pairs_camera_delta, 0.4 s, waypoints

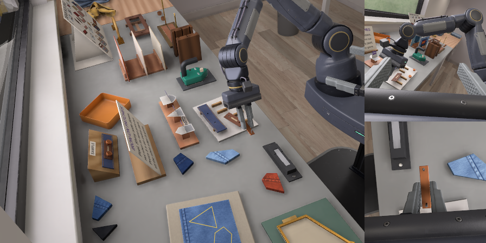R 209 9 1077, 25 92 30, -94 30 -15, 14. L 407 -142 843, -68 -36 64, 65 -70 29, 110. Camera 826, -13 -74 -66

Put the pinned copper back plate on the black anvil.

R: position x=+35 y=+71 z=-49 rotation rx=-0.2 ry=+0.0 rz=+0.0 grip=-2 | L: position x=+0 y=+0 z=+0 rotation rx=+0.0 ry=+0.0 rz=+0.1
